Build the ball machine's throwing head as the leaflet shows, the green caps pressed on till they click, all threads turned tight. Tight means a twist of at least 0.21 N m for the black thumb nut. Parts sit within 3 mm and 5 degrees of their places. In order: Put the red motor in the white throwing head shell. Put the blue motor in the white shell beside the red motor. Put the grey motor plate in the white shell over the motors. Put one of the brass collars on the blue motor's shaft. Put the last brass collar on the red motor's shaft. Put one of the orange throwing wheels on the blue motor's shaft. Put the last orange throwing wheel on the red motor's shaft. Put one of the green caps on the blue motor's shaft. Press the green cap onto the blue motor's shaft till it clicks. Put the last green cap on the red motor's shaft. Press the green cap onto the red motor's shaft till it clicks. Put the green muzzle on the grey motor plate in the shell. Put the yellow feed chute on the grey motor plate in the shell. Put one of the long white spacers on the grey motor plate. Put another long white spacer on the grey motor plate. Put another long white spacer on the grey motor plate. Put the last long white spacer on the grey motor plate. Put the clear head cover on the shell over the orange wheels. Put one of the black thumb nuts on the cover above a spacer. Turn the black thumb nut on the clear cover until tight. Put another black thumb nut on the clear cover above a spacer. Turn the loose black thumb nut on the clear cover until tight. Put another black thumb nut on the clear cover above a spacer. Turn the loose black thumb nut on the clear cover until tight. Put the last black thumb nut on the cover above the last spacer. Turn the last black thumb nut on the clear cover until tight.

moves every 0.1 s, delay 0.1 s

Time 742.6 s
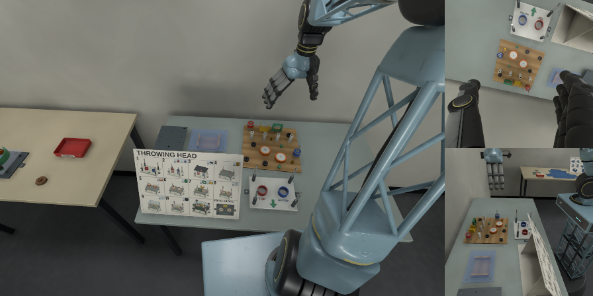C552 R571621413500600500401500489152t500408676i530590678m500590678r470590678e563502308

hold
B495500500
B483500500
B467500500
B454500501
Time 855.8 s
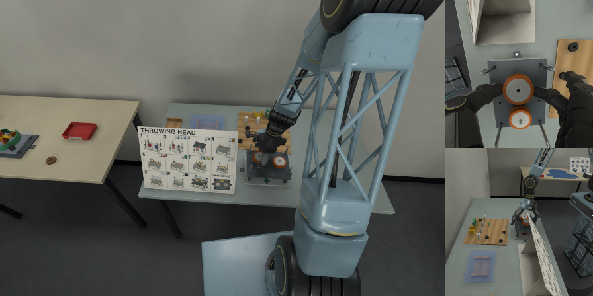C552 R549687391486599505518497598052t500460665i530598676m500535664r470595676e556515336

R501500501498500503500
R501501500
R500503500i500498501m500489497
R500504500
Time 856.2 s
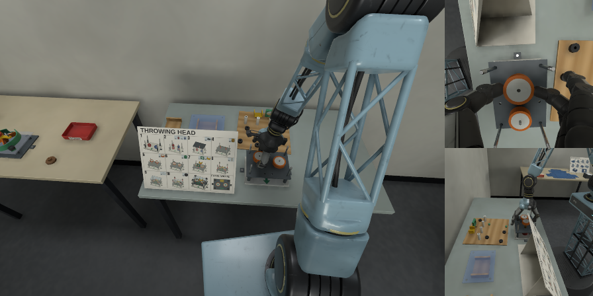C552 R549688391483598503518500598052t500461665i530596676m500536664r470595676e559516337

R500503500
R500502500
hold
hold
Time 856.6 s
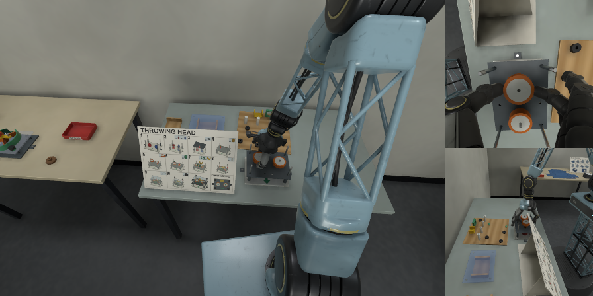C552 R549689391483598503518500598052t500461665i530595677m500536664r470595676e559517338

R500500500
hold
hold
R500505500
R500509500
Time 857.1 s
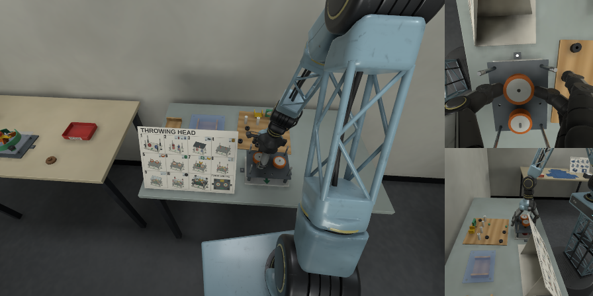C552 R549689391483598503518500598052t500461665i530595677m500536664r470595676e559517338

R500512500
R500511500
R500508500
R500505500
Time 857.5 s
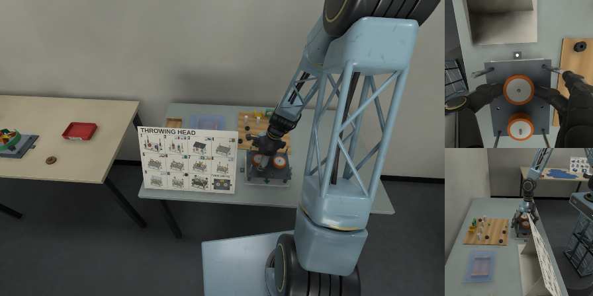C552 R549694391483598503518500598052t500461665i530595677m500536664r470595676e560520342

hold
hold
hold
R500500500t500505499m500494499
Rt500501500m500499500
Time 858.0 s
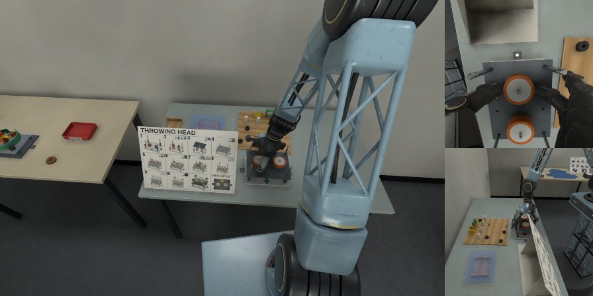C552 R549695391483598503518500598052t500461665i530595677m500536664r470595676e561520343

Rt500499501m500500501
Rm500500502
Rt500499502m500501503
Rt500499503m500501503
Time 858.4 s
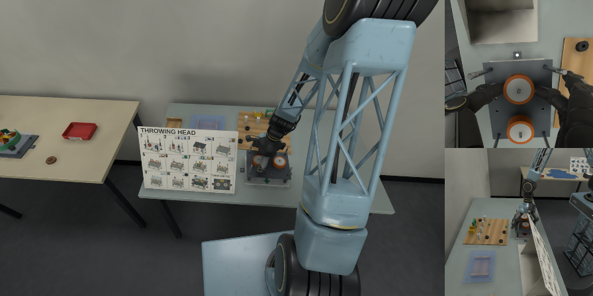C552 R549695391483598503518500598055t500459666i530595677m500538666r470595676e561520343

Rt500495508i500502499m500505509r500502499
Rt500494509i500516491m500506510r500514493
Rt500496505i500521488m500505507r500520489
Ri500521487
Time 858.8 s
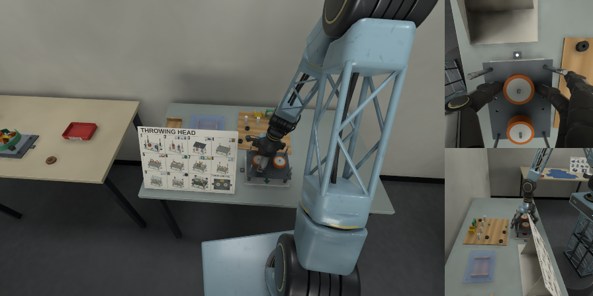C552 R549695391483598503518500598068t500454675i530606671m500545676r470605671e561520343

Ri500515489r500516489
Rt500500499i500510492r500512491
Rt500499499i500507494r500510492
Rt500499500m500501500
